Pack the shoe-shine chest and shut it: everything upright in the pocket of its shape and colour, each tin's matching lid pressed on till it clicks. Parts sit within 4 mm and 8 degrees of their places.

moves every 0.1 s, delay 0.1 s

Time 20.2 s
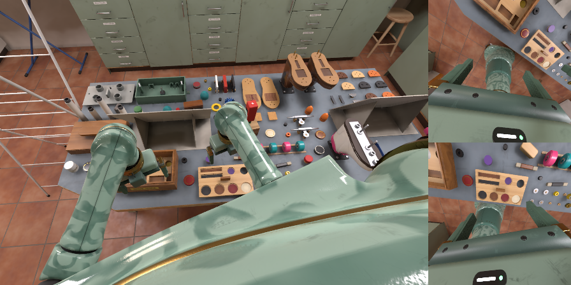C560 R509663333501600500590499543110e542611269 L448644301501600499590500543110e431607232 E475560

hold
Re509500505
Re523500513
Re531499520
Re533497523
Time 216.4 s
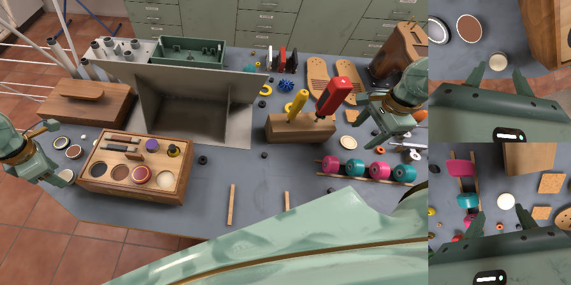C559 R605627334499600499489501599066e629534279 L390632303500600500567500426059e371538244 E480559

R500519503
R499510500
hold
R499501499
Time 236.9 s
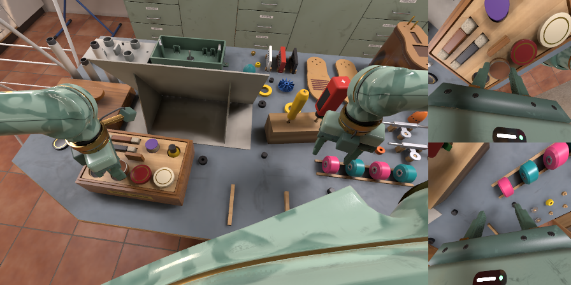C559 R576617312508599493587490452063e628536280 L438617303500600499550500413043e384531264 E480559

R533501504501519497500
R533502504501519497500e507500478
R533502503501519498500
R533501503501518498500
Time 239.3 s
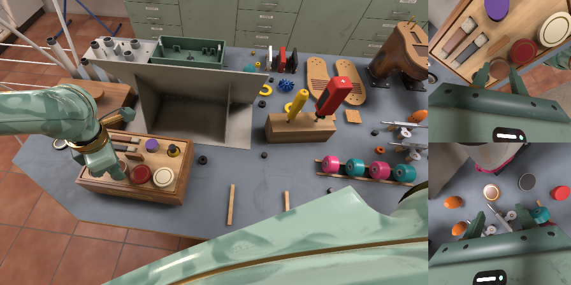C559 R662622322514598487439498420066e631536269 L438617303500600500550500414043e384531264 E480559

R517510501501509498500
R510514499500504499500
R504510499
hold
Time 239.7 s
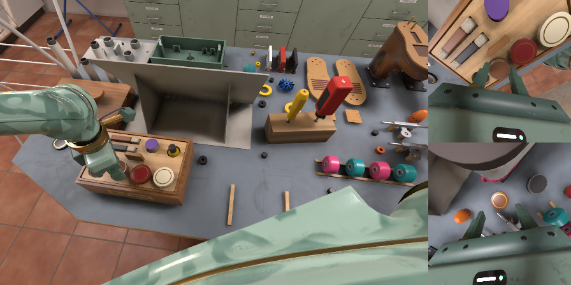C559 R667626323514598486433499426066e630537275 L438617303500600499550500414043e384531264 E480559

hold
hold
R500500499
hold
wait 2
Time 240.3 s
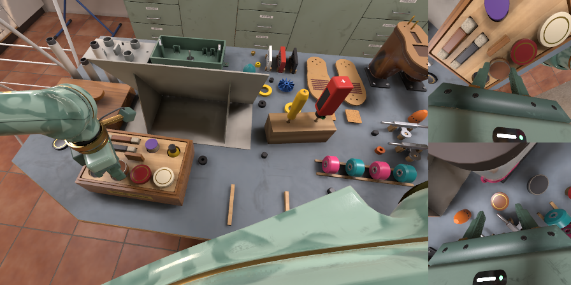C559 R667627322515598486433499426066e630537275 L438617303500600499550500414043e384531264 E480559

L500500500
L499501500
L498503500
L498504499501500500500
L499504499
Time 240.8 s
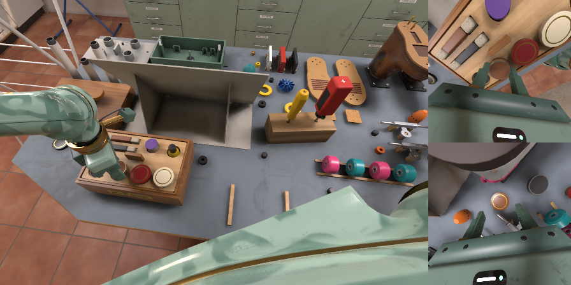C559 R667627322515598486433499426066e630537275 L437619303500600500550500413043e384532264 E480559

L499504500
L500504500
L500504500
hold
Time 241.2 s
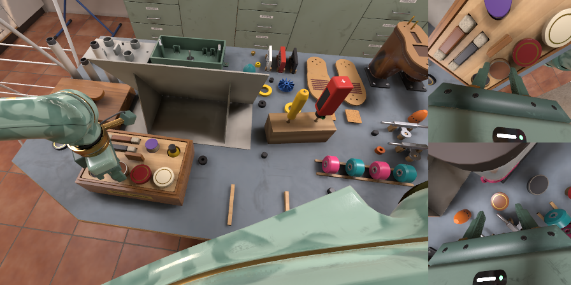C559 R667627322515598486433499426066e630537275 L437621303500600500550500413043e384533264 E480559

hold
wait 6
R501503498
R502508497
R502515496
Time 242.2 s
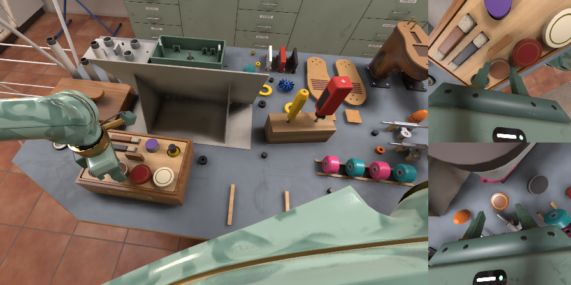C559 R667628322515598486433500426066e630537275 L437621303500600500550500413043e384533264 E480559

R502520497
R503521497
R503521497
R503517497
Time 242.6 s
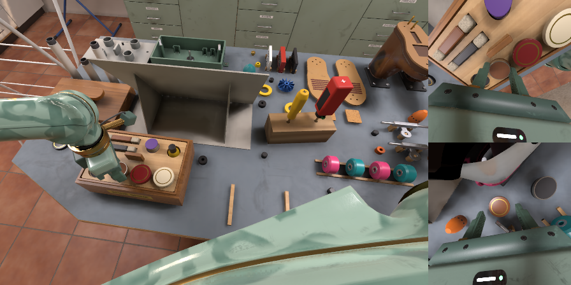C559 R668636321515598486433499426066e627539282 L437621303500600500550500413043e384533264 E480559

R502511498
R501505499
hold
hold
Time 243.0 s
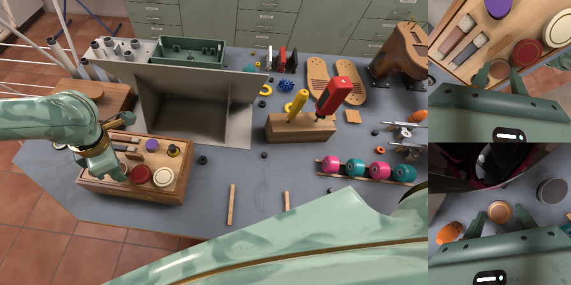C559 R669640320515598486433500426066e626540285 L437621303500600500550500413043e384533264 E480559

R500500499500500500473
hold
hold
R499500500
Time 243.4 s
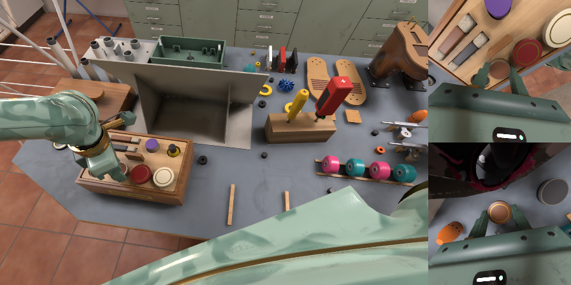C559 R669640320515598486433500426050e626540285 L437621303500600500550500413043e384533264 E480559

hold
hold
L500500500500500500510
hold
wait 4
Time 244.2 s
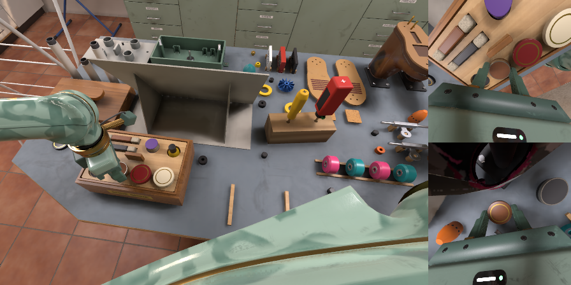C559 R669640320515598486433500426050e626540285 L437621303500600500550500413053e384533264 E480559

R499497498 L500496499
R496492495 L500490499
R495483493e508488480 L499483499e500495499
R495473494 L498476499e496484495
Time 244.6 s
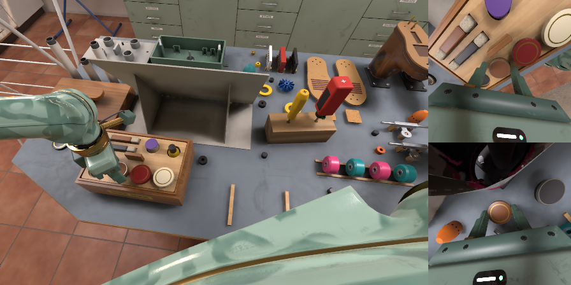C559 R668638319515598486433500426050e628537279 L437618303500600500550500413053e384531263 E480559

R495466496 L491479497
R493464498500499501500 L480489494
R484468497500496500500 L469498491
R469478496500493500500 L459504488
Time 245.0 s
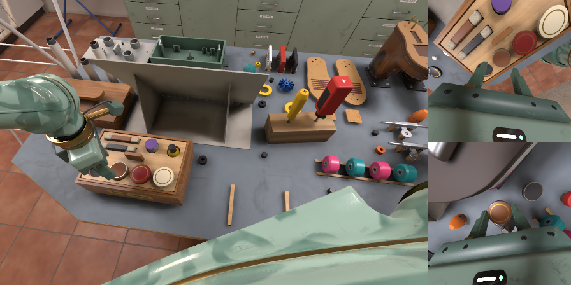C559 R665624317515598487434500425050e632531267 L431611301500600500550500414053e378527256 E480559

R457486496500490501500 L454506486
R451491496500487501500 L452507486
R451494496500484502500 L452506487
R455497497500483502500e500496491 L452506487500500500500
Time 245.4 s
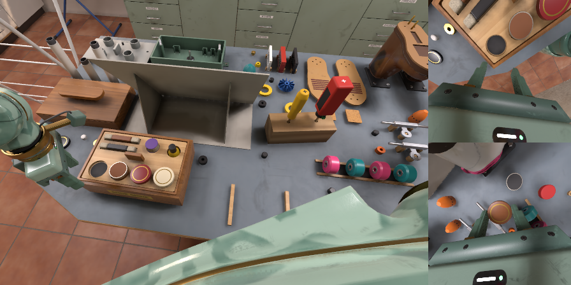C559 R647618316517598490448501415050e632525260 L411613295500600500550500413053e369530239 E480559

R459499498500482502500e501501492 L455506487
R461500499500482502500 L458506488
R464500499500482502500 L467504491
R466501499500482501500 L478503494
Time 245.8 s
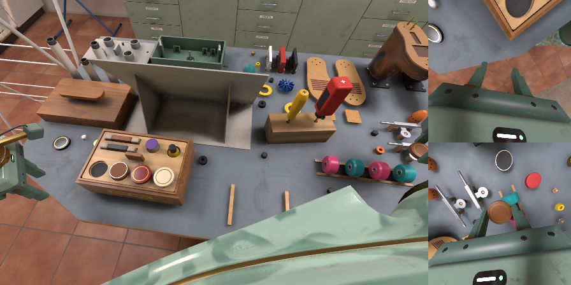C559 R630618315517598495473500404050e632526258 L391617290500600500550500413053e365533227 E480559

R466500500500482501500 L488501497
R466500500500482501500 L495500499500500500500
R466500500500482500500e500505506
R466500499500482500500
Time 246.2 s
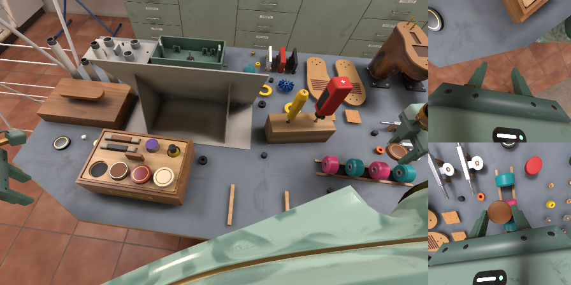C559 R615618315517598500500500400050e632526260 L386617289500600500550500413053e365533225 E480559

R466500500500482500500
R466500500500482500500
R466500501500482500500
R466500501500482500500
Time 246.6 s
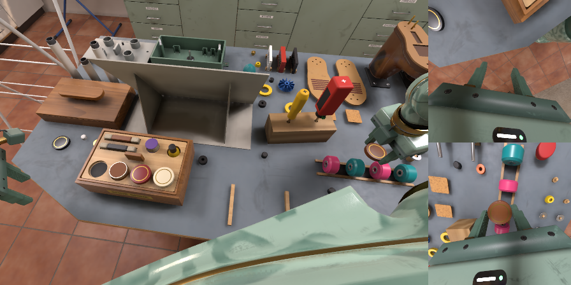C559 R600617315517598505528500404050e632528266 L386616288500600500550500413053e365533225 E480559

R466500501500482500500
R466500502500482501500
R466500502500482501500
R466500502500482500500
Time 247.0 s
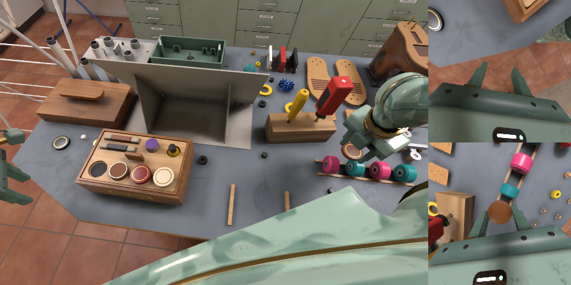C559 R585617316515598509553500415050e630531276 L387617288500600500550500413053e365533225 E480559

R465499503500482500500
R465499503500482500500
R465499503500482500500
R466500504500482500500
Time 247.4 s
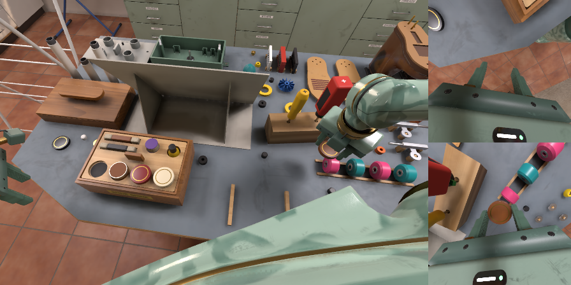C559 R569617317512598513574500433050e625538288 L387617288500600500550500413053e365533225 E480559

R466499504500482501500
R465499503500482501500e481509529
R465498502500482500500e479508530
R466498502500482500500e476510528 L500500499
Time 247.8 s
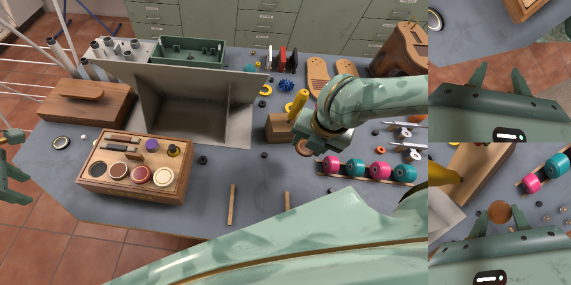C559 R554617318508598516590500456050e617543301 L386617289500600500550500413053e365533225 E480559

R474499501500486500500e482509520
R487499500e491505509
hold
hold
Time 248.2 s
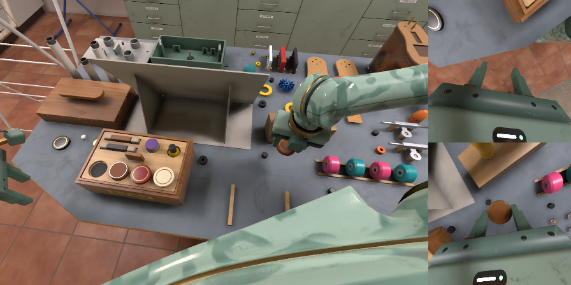C559 R545617319506598517596500470050e612545306 L387617288500600500550500413053e365533225 E480559

hold
hold
hold
L500499501
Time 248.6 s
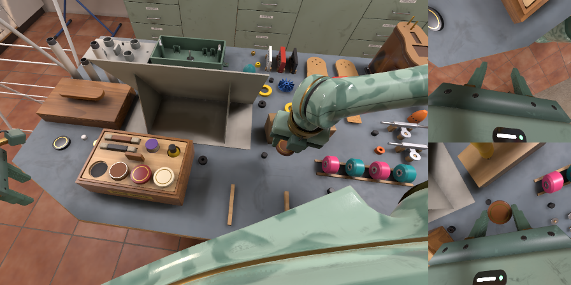C559 R545617319505598517595500470050e612545306 L387617288500600500550500413053e365533225 E480559

hold
hold
hold
R486498500500492500500 L500500499
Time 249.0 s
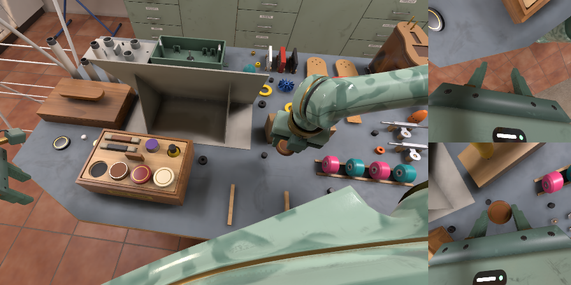C559 R545617319505598517595500470050e612545306 L386617289500600500550500413053e365533225 E480559

R471497500499484500500 L500500498
R465497500499482499500
R465496498500482500500
R466496497500482500500
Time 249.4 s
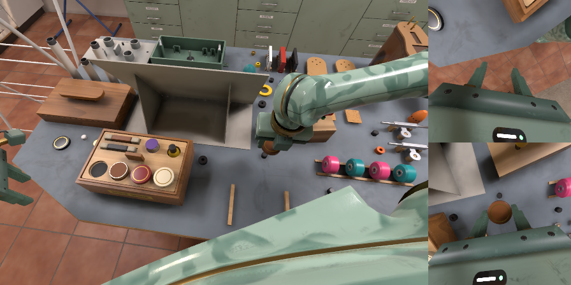C559 R531616318502599517600499495050e601549315 L386617288500600500550500413053e365533225 E480559

R466496496499482500500
R465496496499482500500
R466495496499482500500
R466495494499481500500
